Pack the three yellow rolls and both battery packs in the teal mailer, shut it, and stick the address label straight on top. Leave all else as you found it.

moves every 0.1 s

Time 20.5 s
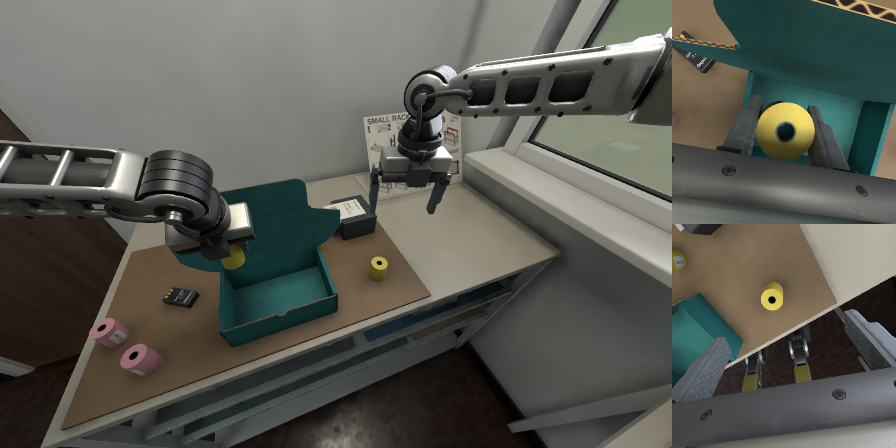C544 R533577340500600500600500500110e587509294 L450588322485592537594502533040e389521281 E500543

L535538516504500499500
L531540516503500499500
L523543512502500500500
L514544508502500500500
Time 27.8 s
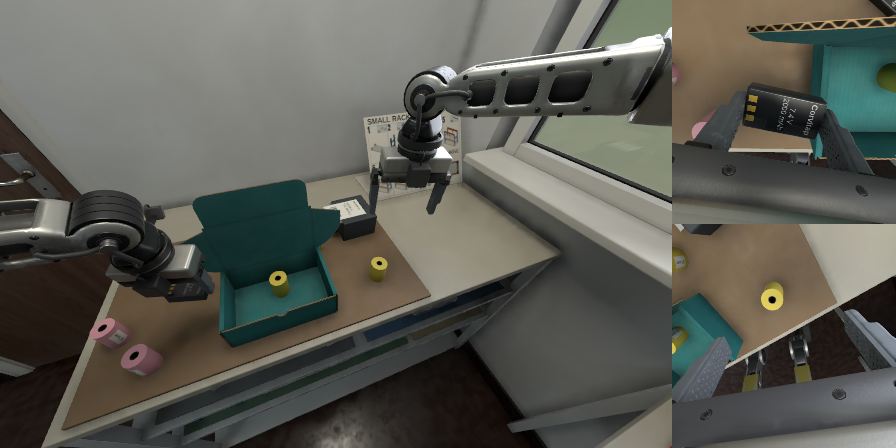C544 R533577340500600500600500500110e587509294 L430601308492599515599506513069e374530259 E500543

L551501497497491499500e526492551
L549508498500490498500
L548515498502489497500
L545520498503490496500
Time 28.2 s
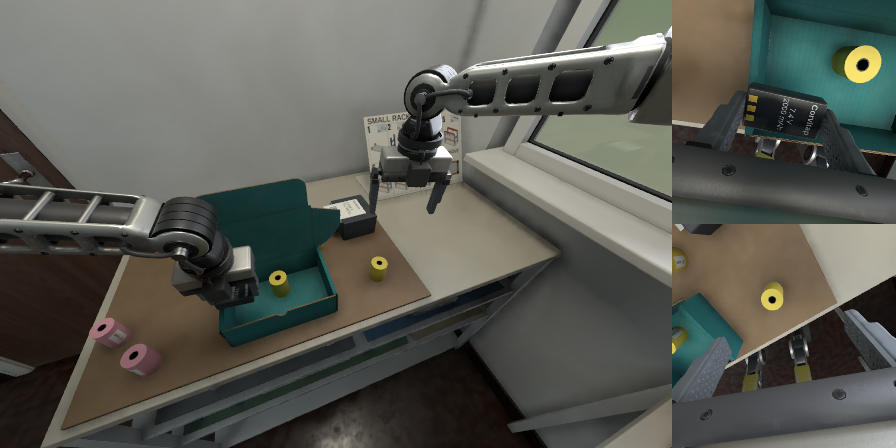C544 R533577340500600500600500500110e587509294 L452605307493599514596503528069e387529280 E500543

L532525498503493497500
L518528499502495498500
L507529500
L501529500
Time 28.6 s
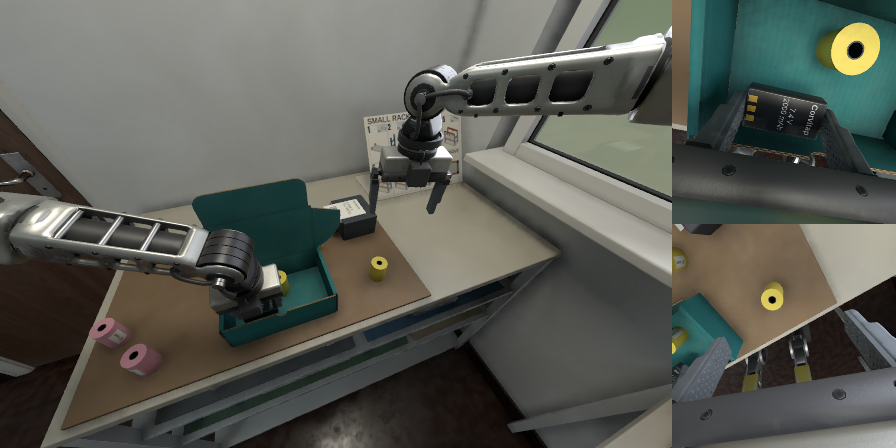C544 R533577340500600500600500500110e587509294 L459618307494599516594500534069e395536288 E500543

L499526500501500500500
L500522500
L500518500e505507503
L499514500
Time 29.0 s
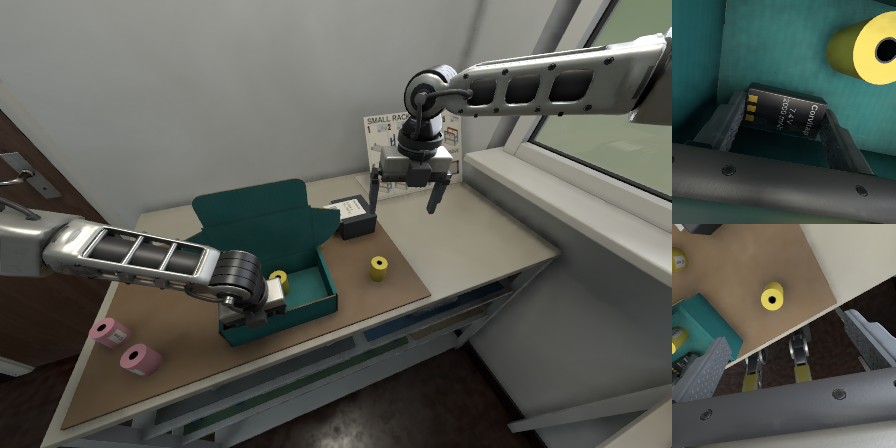C544 R533577340500600500600500500110e587509294 L459627307494598516594500534069e397541289 E500543

L500507500
L500502499500500500510
hold
hold
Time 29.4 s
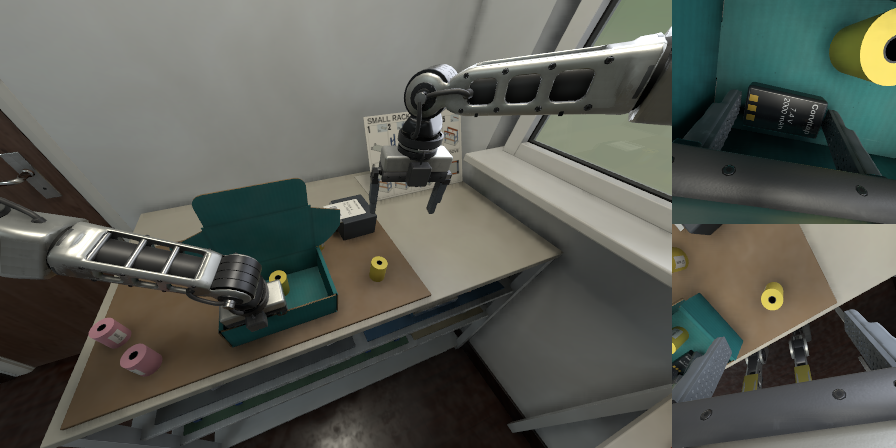C544 R533576340500600500600500500110e587509294 L459628306494598517594500534079e398542290 E500543

hold
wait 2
L500487500
L500473500
L500461500
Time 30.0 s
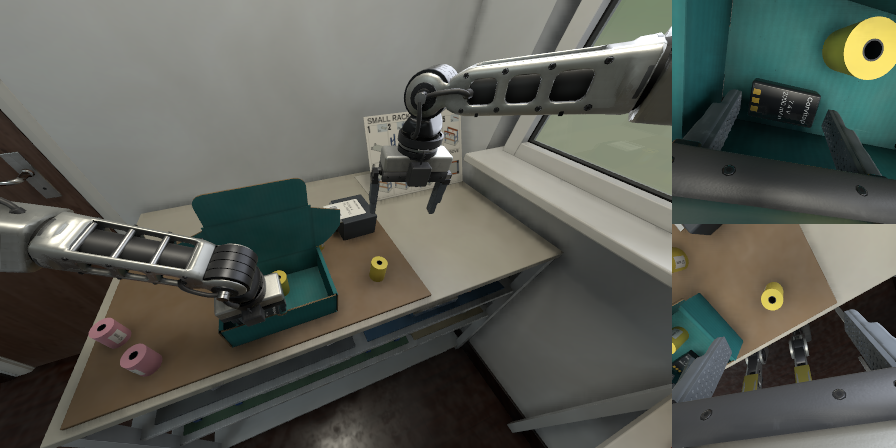C544 R533576340500600500600500500110e587509294 L459620306494598517594500534079e396539289 E500543

L497455500499499500500
L490453500497497499500
L482454500496494498500
L475456500495491497500
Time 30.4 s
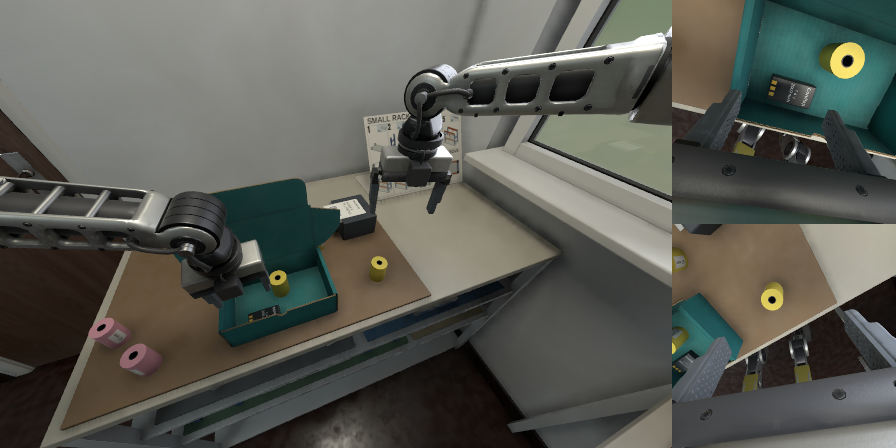C544 R533577340500600500600500500110e587509294 L453599306496599512592499540079e389529283 E500543

L470459501494490497500
L466462503494489496500e478488466
L465464505494488496495e479491466
L464466508494488495500e484496470
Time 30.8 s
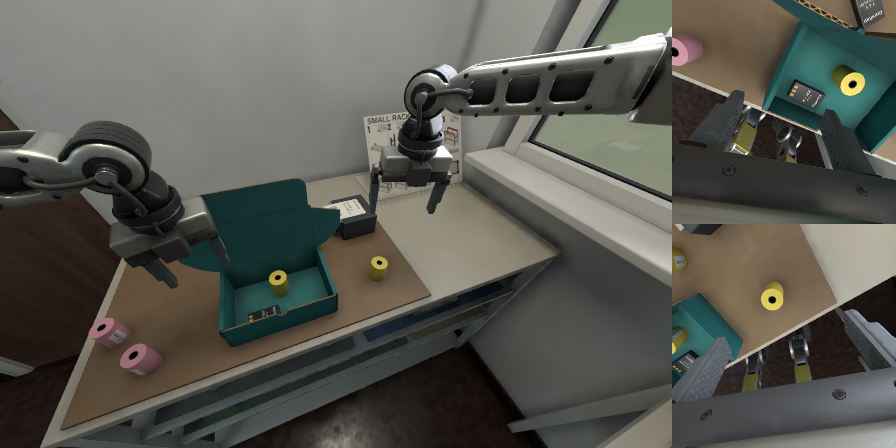C544 R533576340500600500600500500110e587509294 L438582308501600503583498556074e379524268 E500543

L464469512495488495496e488497475
L466475519497488495500e493498484
L469483526498488495497
L477496533499488495500
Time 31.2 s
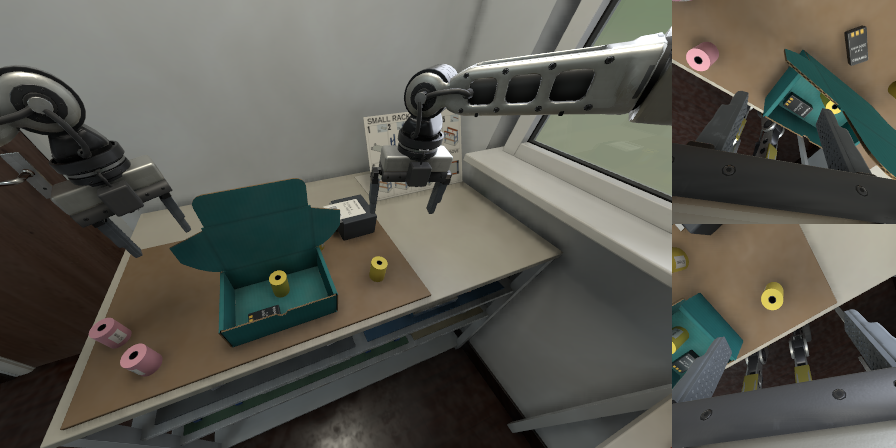C544 R533576340500600500600500500110e587509294 L423573318510600499571494570067e375523260 E500543

L486508537499488495496
L496519540499488496500
L505527541498488496500
L512533539497488496500
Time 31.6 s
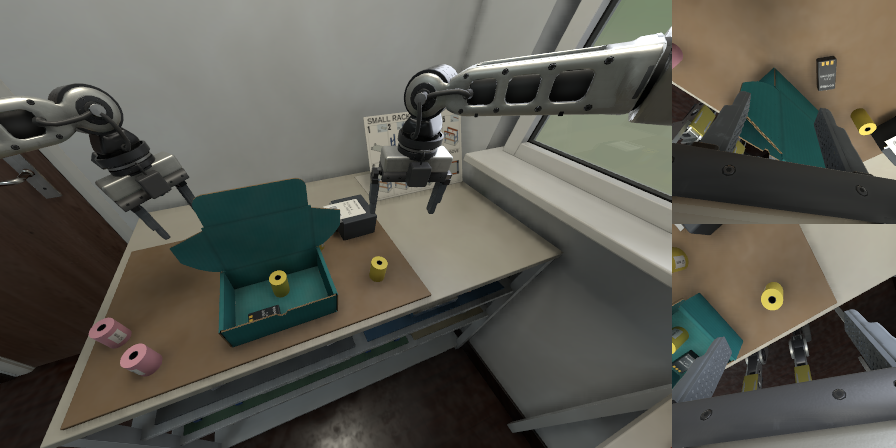C544 R533577340500600500600500500110e587509294 L423582335517598498556492582063e380524270 E500543

L517536535496488495500
L522537530495488494500
L526538526493488494500
L528541520492488494500
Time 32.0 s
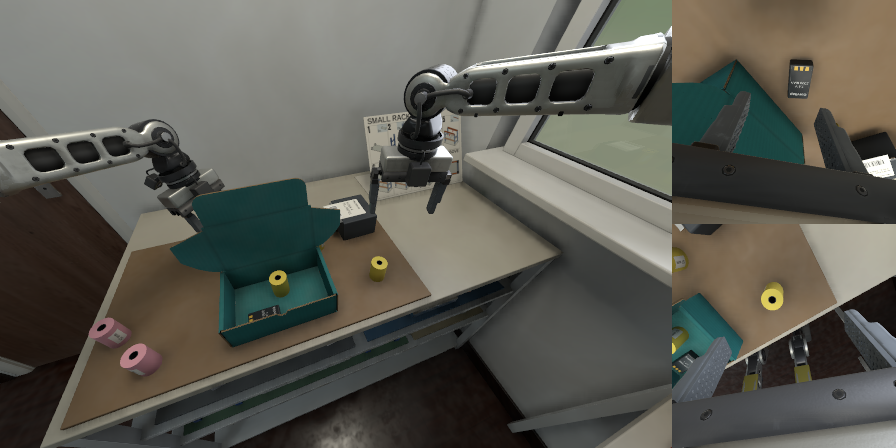C544 R533577340500600500600500500110e587509294 L432598348527596492540496592063e390531284 E500543

L528541514493490495500e526519523
L522535508496493496500
L515527503498496498500
L507515500
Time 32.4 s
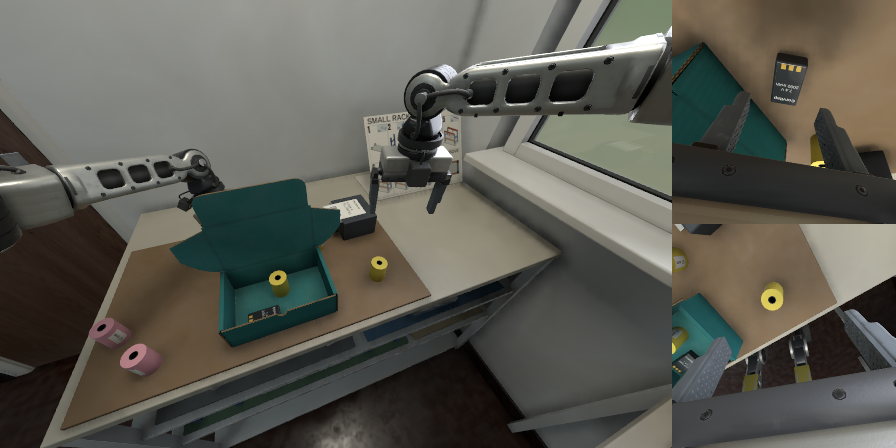C544 R533577340500600500600500500110e587509294 L441612351532594489531501595063e399539291 E500543

L502505500
hold
L500500499
L500501499
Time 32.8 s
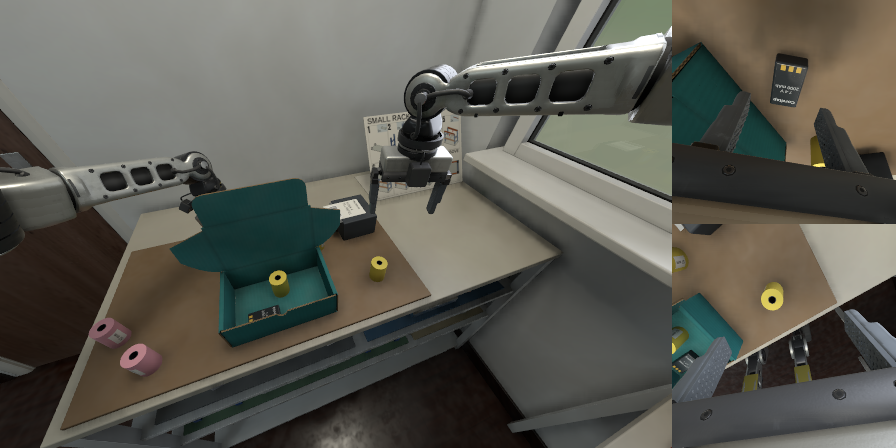C544 R533577340500600500600500500110e587509294 L441612350532594489531500595063e400539292 E500543

L503509500500499500500
L507519499
L510526499500498500500
L510529499500497500500
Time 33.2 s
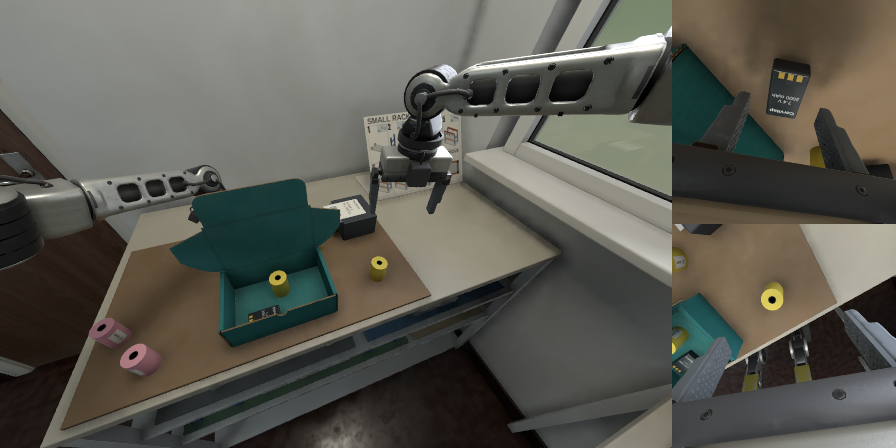C544 R533577340500600500600500500110e587509294 L444621350533594490528501596063e402543292 E500543

L509526499
L507521499501498500500
L504512499
hold
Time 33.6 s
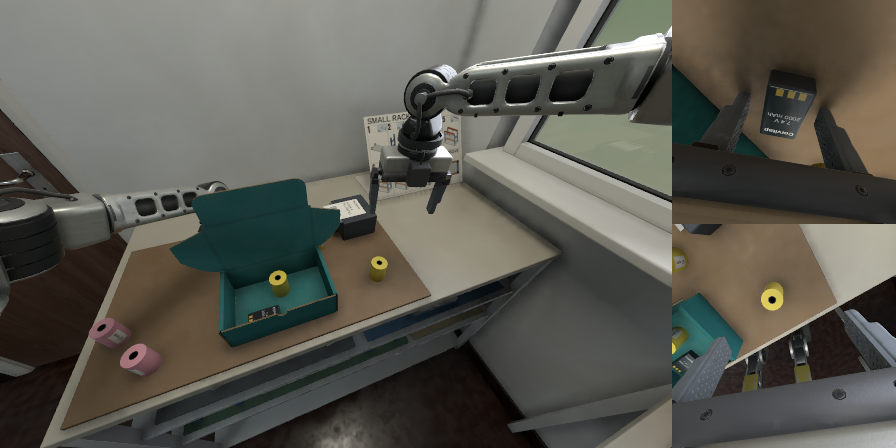C544 R533577340500600500600500500110e587509294 L447629350533594491526500597063e404548293 E500543

hold
L500499500500500500483
hold
hold
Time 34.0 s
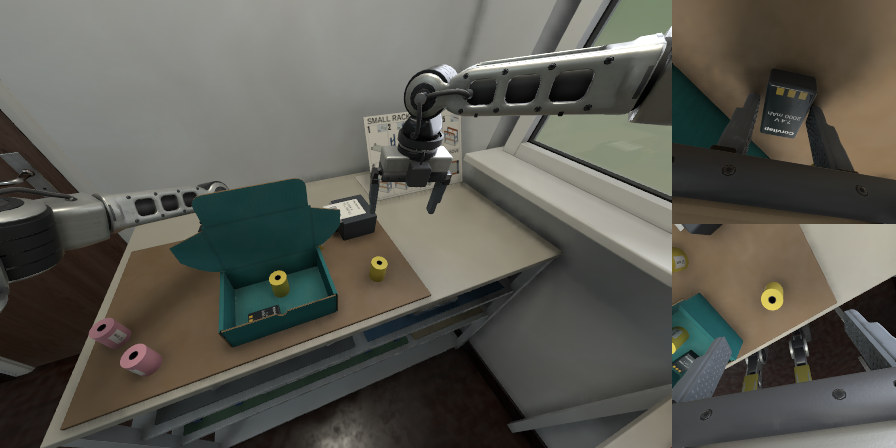C544 R533577340500600500600500500110e587509294 L447629349533594491526500597046e404548293 E500543

hold
L500500501500500500484
hold
L500500500
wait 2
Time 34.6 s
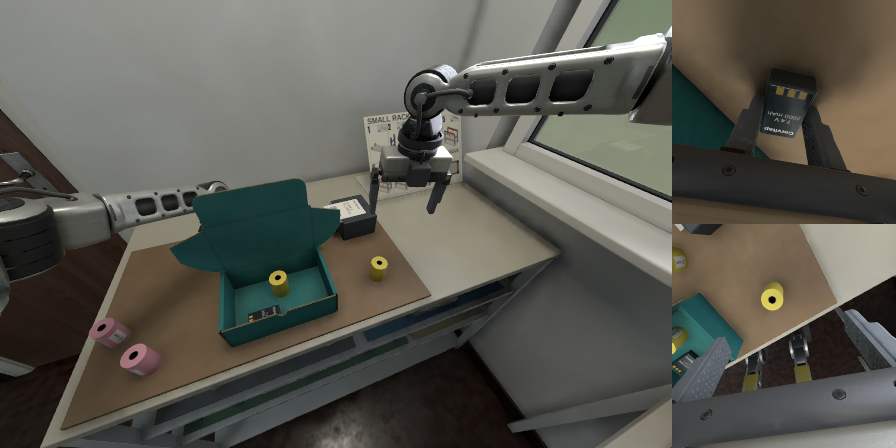C544 R533577340500600500600500500110e587509294 L447629350533594491526500597037e404548293 E500543

L500500500500500500490
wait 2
L500486500
L498470500
L492458499501498500500
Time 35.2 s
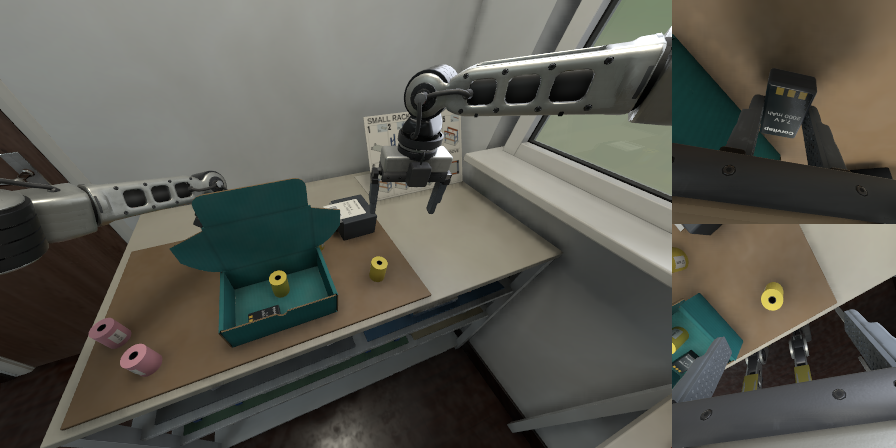C544 R533577340500600500600500500110e587509294 L446620350533594492526500597037e402544292 E500543

L484452497501495500500e477472486
L478451495501493500500e475472482
L475454493502492500500e474477479
L473456491502492501500e476480476
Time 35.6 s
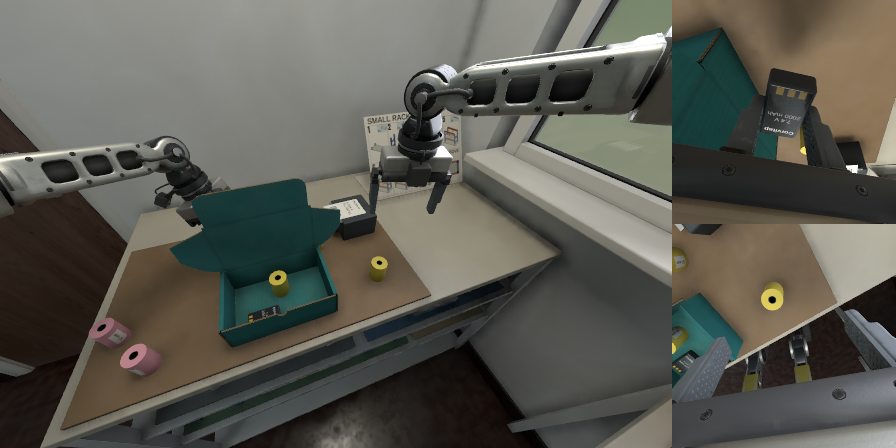C544 R533577340500600500600500500110e587509294 L436599347533594499515496599037e391533285 E500543

L472457488502491501500e477482474
L474458483501491501500e478483471
L476459479500491500500
L481461473499491500500
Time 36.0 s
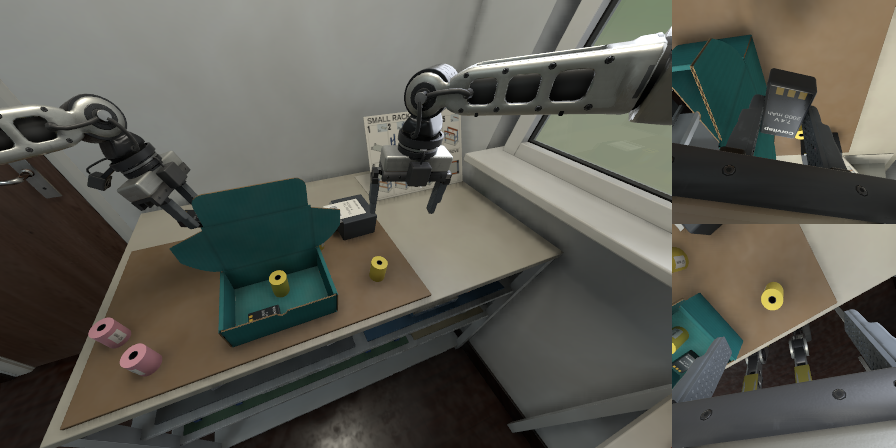C544 R533576340500600500600500500110e587509294 L424580339532595505500495600037e381525272 E500543

L486464467499491500500
L495471463498492500500
L505480460497493500500
L518492460497495500500
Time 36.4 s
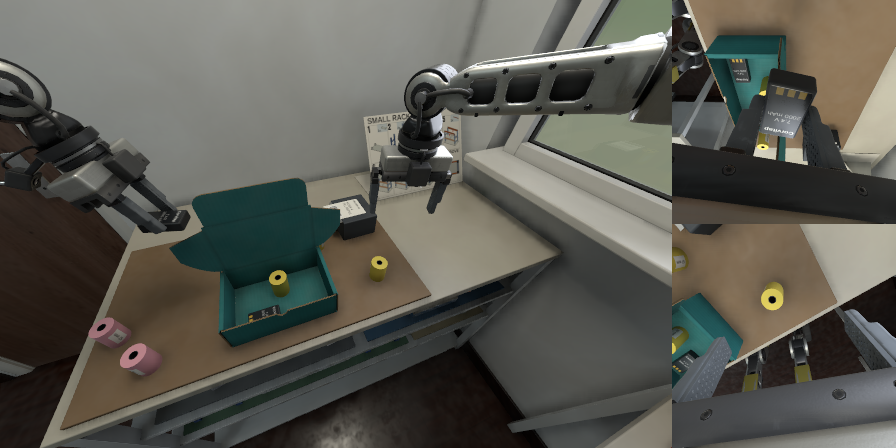C544 R533576340500600500600500500110e587509294 L424569322531595506488497599037e374525257 E500543

L529503463498496499500
L537513469498496498500
L542520476498496498500
L544525484498496499500
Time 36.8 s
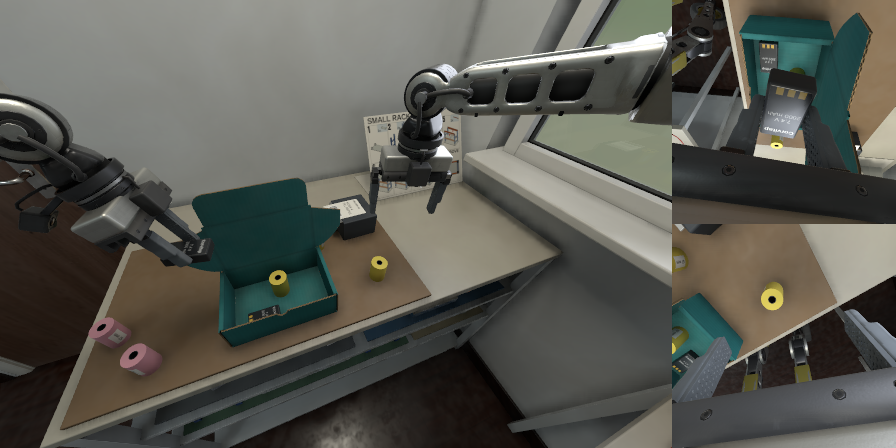C544 R533576340500600500600500500110e587509294 L441576310532595506482500598037e373526254 E500543

L544527490499496499500e509495524
L544529497500495498500
L543530503500495499500
L542532507500495499500
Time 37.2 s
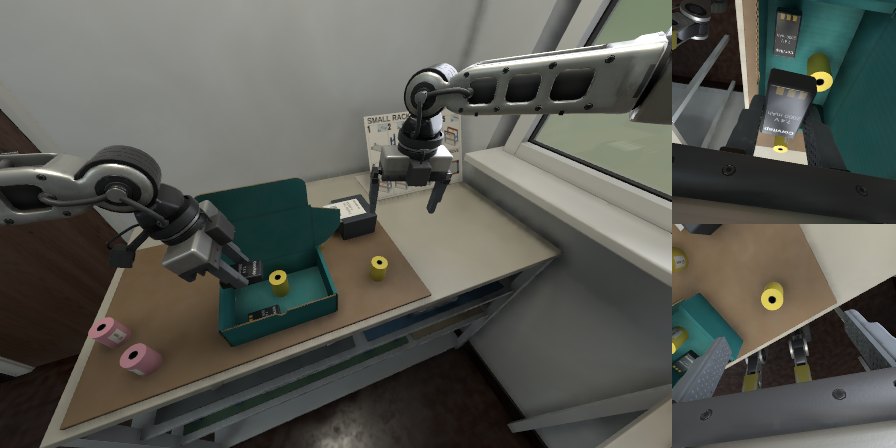C544 R533576340500600500600500500110e587509294 L460589309532594507475501597037e379525268 E500543

L541533511501495499500
L538535513501495500500
L533537514501495500500
L524539511501496500500e524517526
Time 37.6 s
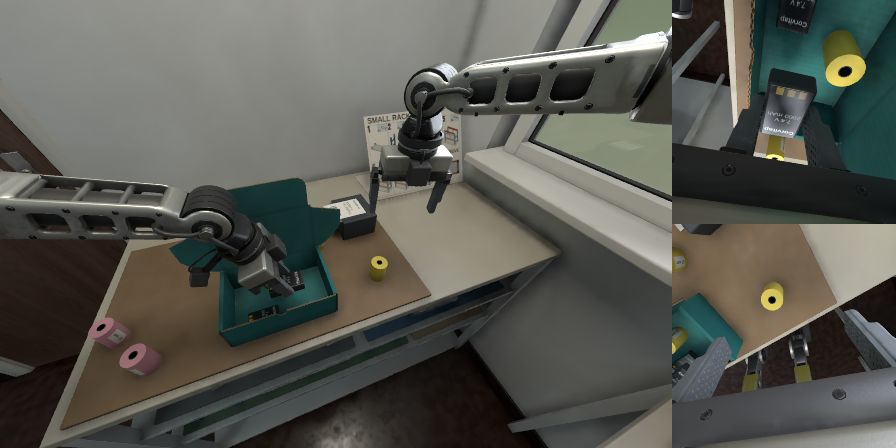C544 R533576340500600500600500500110e587509294 L476605314532594510468501595037e391530285 E500543

Re500499500 L514539508501497500500e519517517
L506536504e511518509
L501531502e506517504
L500526501e505513503
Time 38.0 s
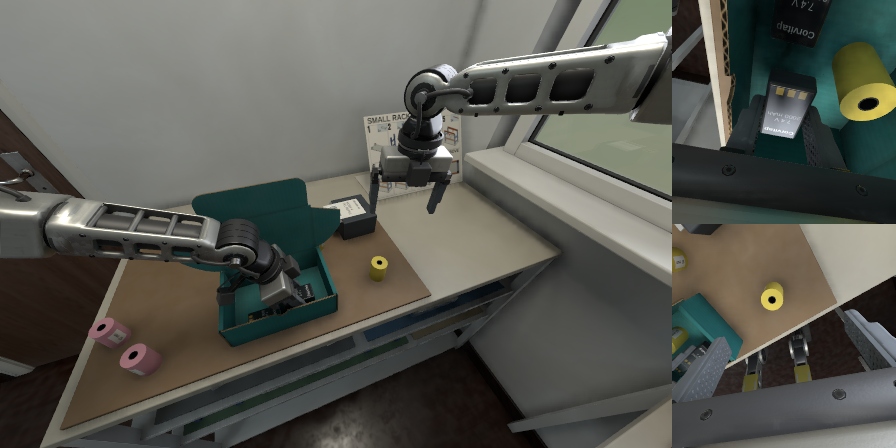C544 R533576340500600500600500500110e587509294 L478620315532594511466500594037e397538290 E500543

L500522501
L499518500
L499514500
L500508500
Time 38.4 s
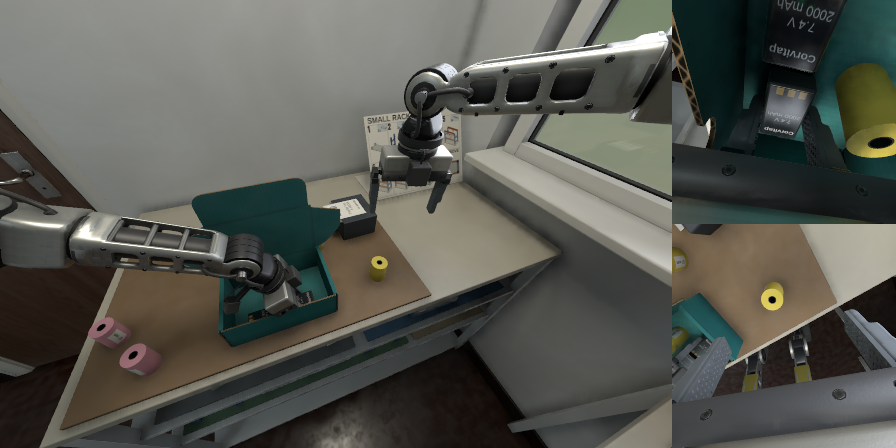C544 R533576340500600500600500500110e587509294 L478627315532594511466500594037e399542291 E500543

L500503500500500500510
hold
hold
hold
R507505493 L500486500
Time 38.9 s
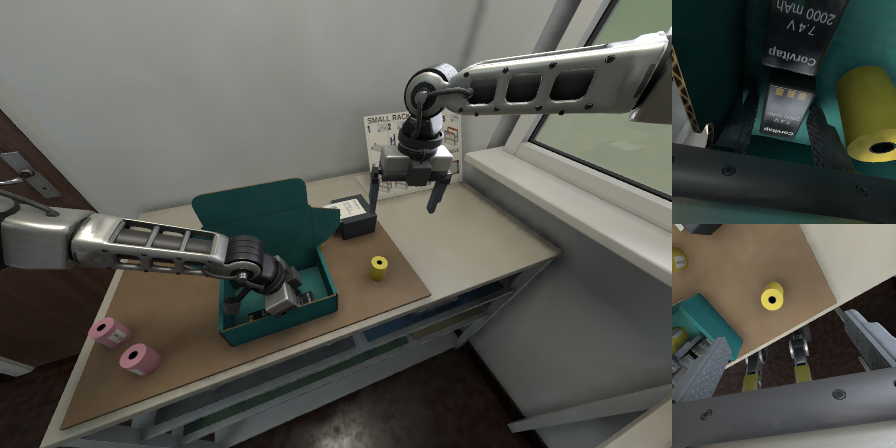C544 R533576340500600500600500500110e587509294 L478628315532594512466500594047e399543291 E500543

R514510485 L500473500
R519516480 L500468500
R520521480 L498470500500501500500
R517520483 L490477498501506502500e491482494
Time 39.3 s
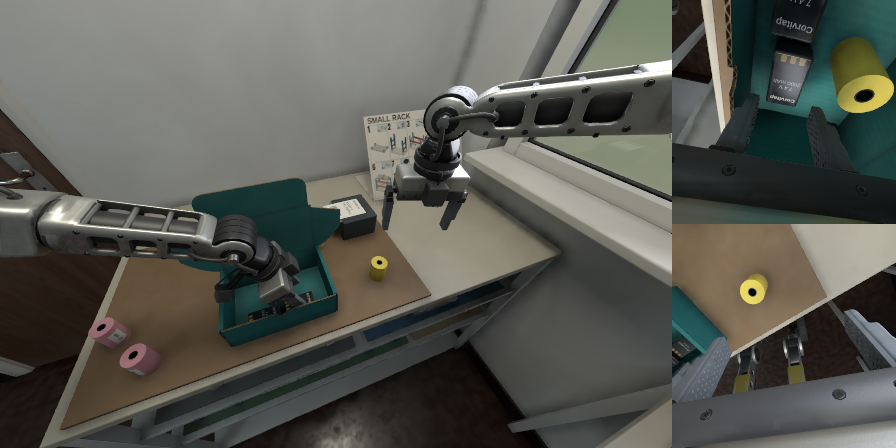C544 R541583333500600500600500500110e596511290 L478615315532594512467500594047e396536289 E500543

R513514487 L480485496502512504500
R507507492 L471488494503518506500
L466489493504522507500
L466490493505523507500
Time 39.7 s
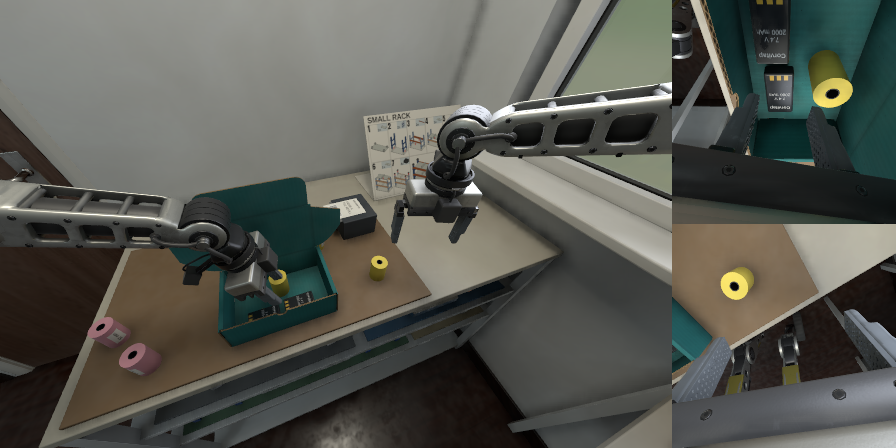C544 R544587329500600500600500500110e600512287 L466608313527596509492493599047e389530282 E500543

L470490494505524507500
L475492495504524506500e489492485
L479494496503524506500e492492489
L483496497502524506500
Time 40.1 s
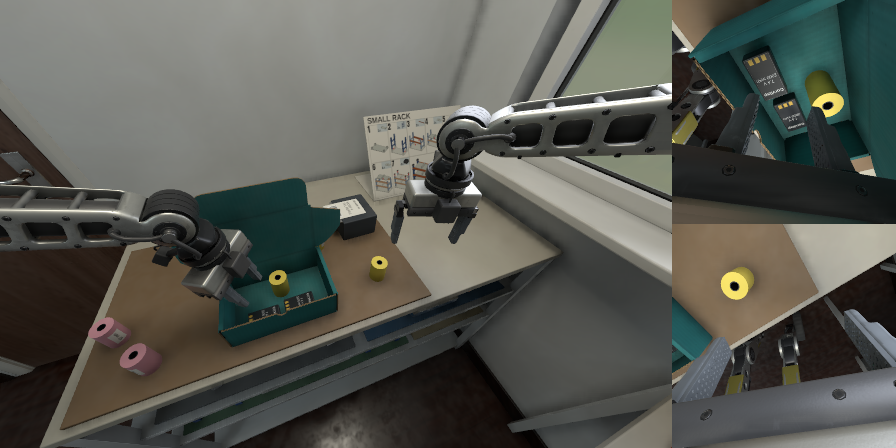C544 R544587329500600500600500500110e600513287 L454605311521598507529487595047e383527275 E500543

L487497498502524505500
L489497498502525505500
L490497498502525505500
L489497498501524505500
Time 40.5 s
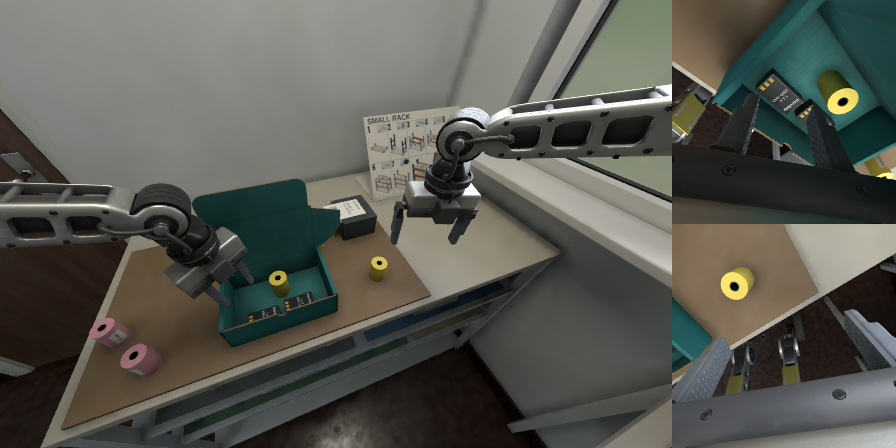C544 R544587329500600500600500500110e600513287 L449604309515599503563488577047e382526273 E500543

L487496498501524505500
L486495498501525504500
L485495497501525504500e496495493
L483495497501524504500e496495492
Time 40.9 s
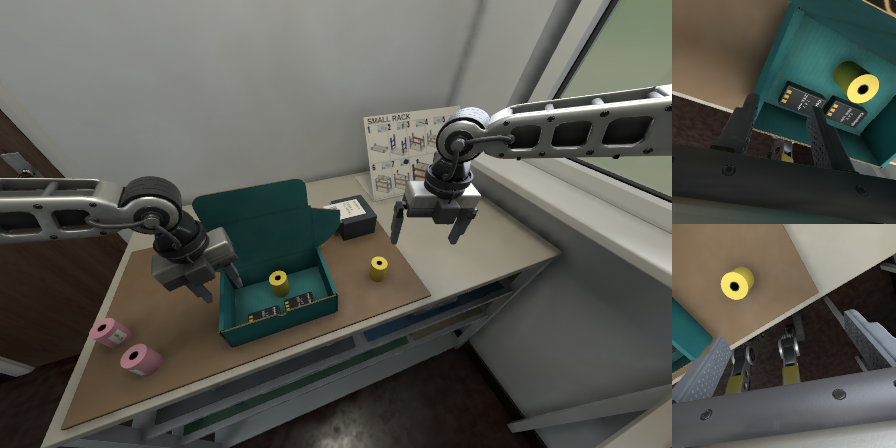C544 R544587329500600500600500500110e600513287 L443602308509600500587492548047e381525271 E500543

L483495497501524504500e494497490
L483495498501525504500
L483495498501524504500
L485496498501519504500
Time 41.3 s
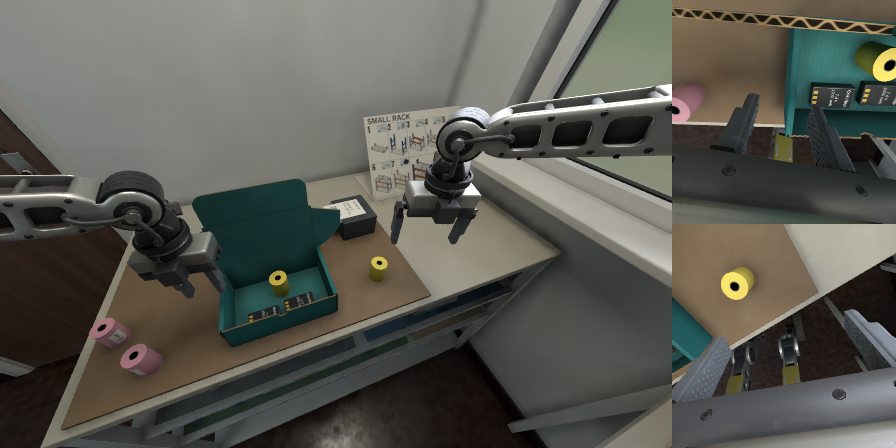C544 R544587329500600500600500500110e600513287 L435600307503600500599497513047e378524266 E500543

L487496498500514503500
L492497499500507501500
L498499500500502500500
hold
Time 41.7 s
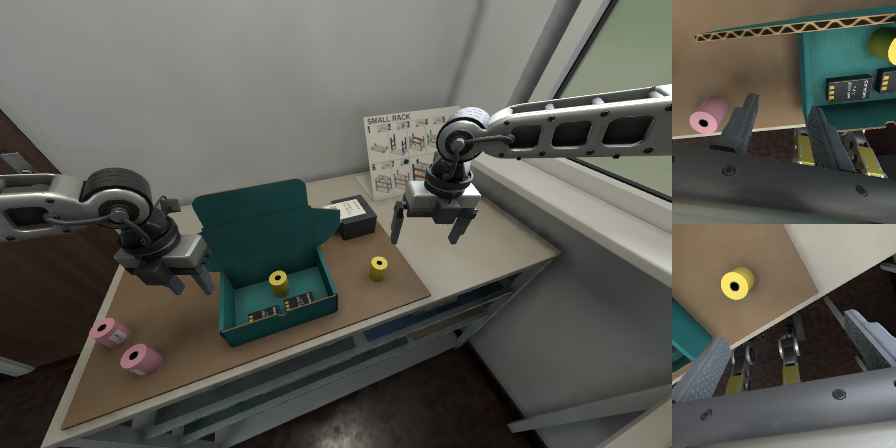C544 R544587329500600500600500500110e600513287 L432598307500600500600500500047e377525264 E500543

hold
B500500501
B500500509
B500500525
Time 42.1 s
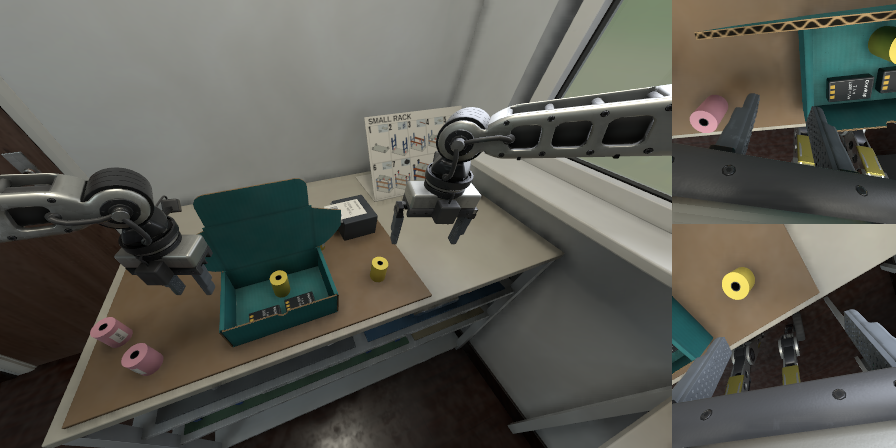C544 R544587329500600500600500500110e600513287 L432598307500600500600500500047e377525264 E500543

L499500499 B500500542
B500500554
R499500501 B500500562
L499500500 B500500564
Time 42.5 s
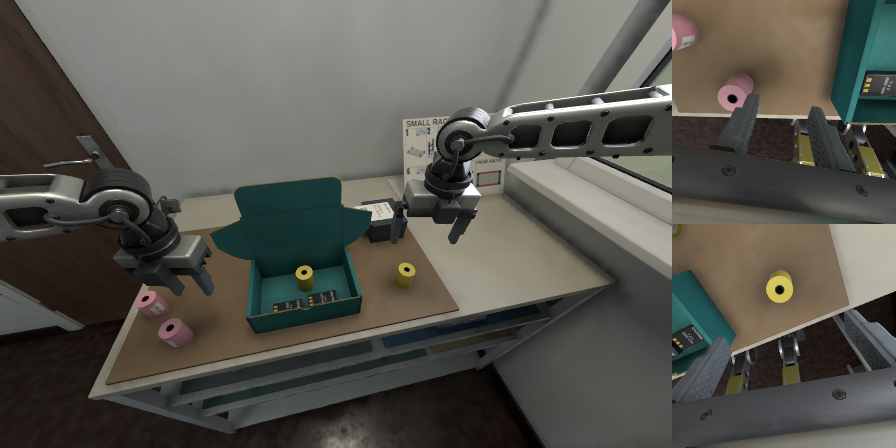C544 R544587329500600500600500500110e600513287 L432598307500600500600500500047e377525264 E500543

B500500561
B500500552
L501500500 B500500539
B500500523
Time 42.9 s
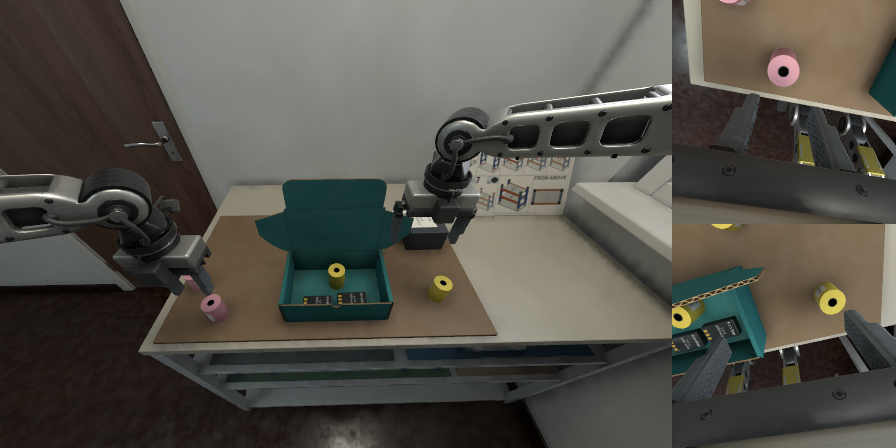C544 R544587329500600500600500500110e600513288 L432599307500600500600500500047e377525264 E500543

R501500499
L501500501
R501500500
hold
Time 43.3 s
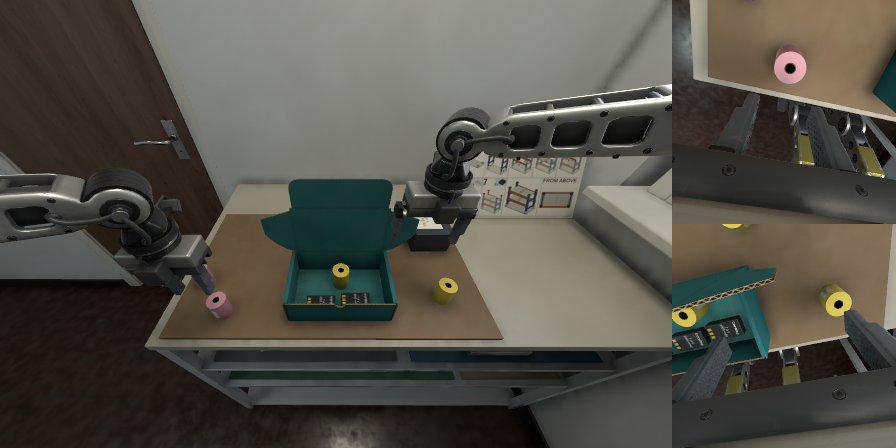C544 R544587329500600500600500500110e600513287 L432599307500600500600500500047e377525264 E500543

hold
R509506494501500500500
R520513488503500500487
R525519484507500499500
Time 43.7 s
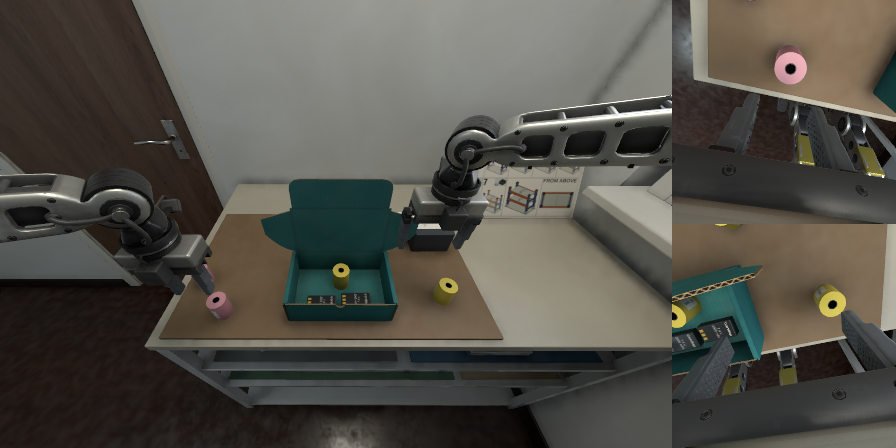C544 R549590326500600502600500500097e604514284 L432599307500600500600500500047e377525264 E500543

R525521484510500499469
R520519487509500499500
R517517490507500500500
R519521490507500500500e521520478
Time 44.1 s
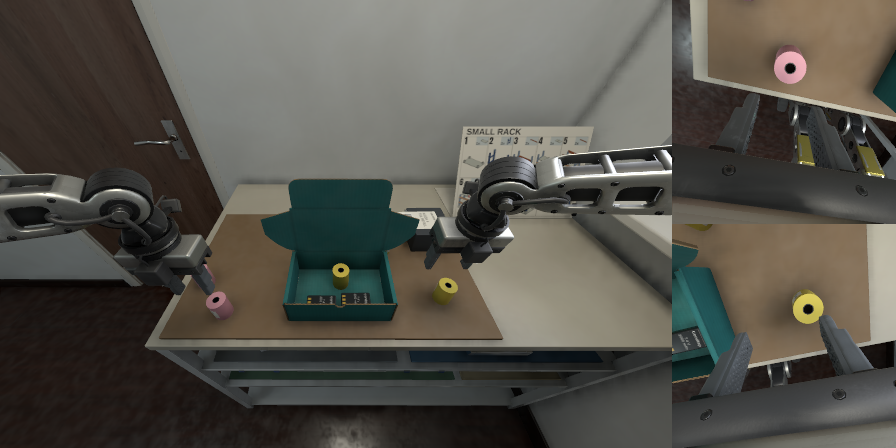C544 R558599321501599515600499500066e614519275 L432599307500600500600500500047e377525264 E500543

R522526489508500501500e521527474
R518526493506500501500e515523480
R510523498503500500500e506516492
R504513501
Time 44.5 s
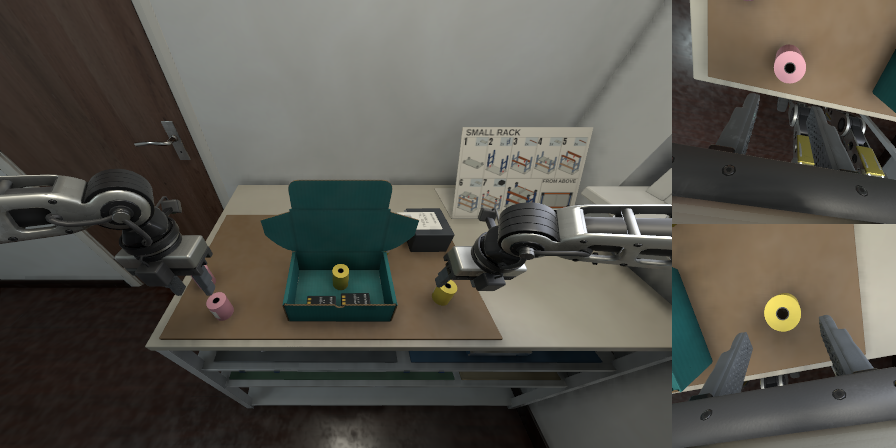C544 R565610318500597524600500500066e620528267 L432599307500600500600500500047e377525264 E500543

hold
hold
R500500500
R500502501
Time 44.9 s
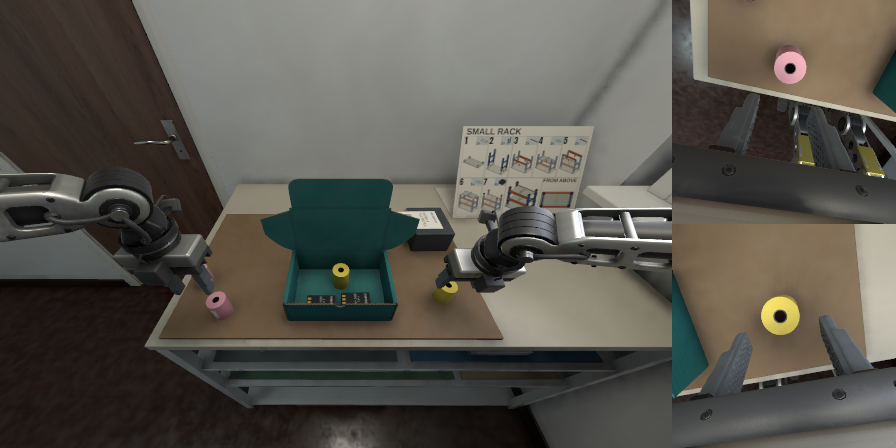C544 R565610318500597524600500500066e620529267 L432598307500600500600500500047e377525264 E500543

R500510503
R500519505
R500527508
R499530509
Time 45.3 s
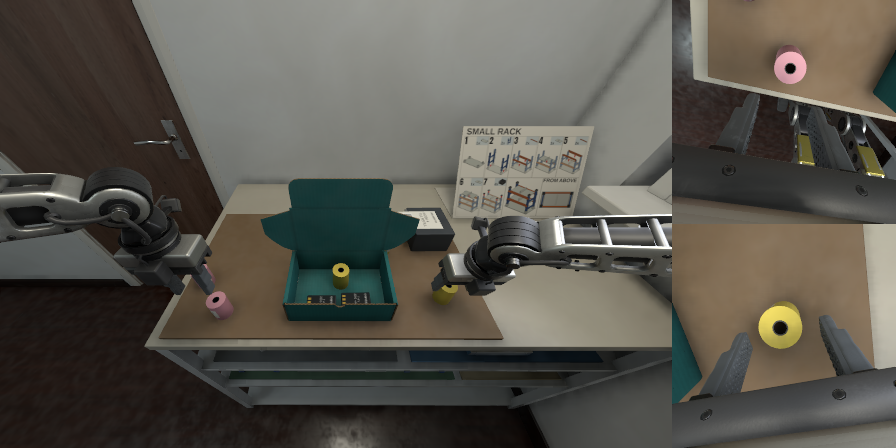C544 R565618320500597524600500500066e618531271 L432598307500600500600500500047e377525264 E500543

R499527507
R500521506
R500512503
R500503501
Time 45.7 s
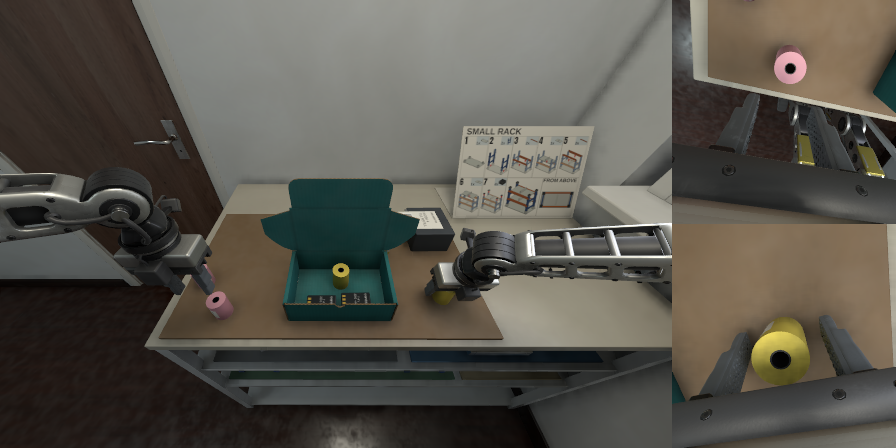C544 R565628323500597524600500500066e615535275 L432598307500600500600500500047e377525264 E500543

hold
R500499500500500500484
hold
hold
